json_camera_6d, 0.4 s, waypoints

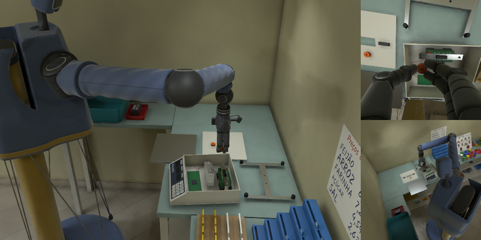R 190 123 1576, 1 87 50, 1 50 -87, 12, tips 0 -18 176, 15 16 177, -15 17 177. Base. Camera 1048, -1 -87 -49
{"arm": {"position": [0.190, 0.123, 1.576], "rotation": [1.000, -0.014, 0.000, 0.007, 0.497, -0.868], "gripper": 0.012, "thumb": [0.000, -0.018, 0.176], "index": [0.015, 0.016, 0.177], "middle": [-0.015, 0.017, 0.177]}, "base": [0.000, 0.000, 0.000]}

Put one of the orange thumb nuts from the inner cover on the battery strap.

{"arm": {"position": [0.204, 0.202, 1.461], "rotation": [0.910, -0.218, 0.354, 0.415, 0.443, -0.794], "gripper": 0.000, "thumb": [0.000, -0.008, 0.172], "index": [0.015, 0.009, 0.175], "middle": [-0.015, 0.011, 0.175]}, "base": [0.000, 0.000, 0.000]}
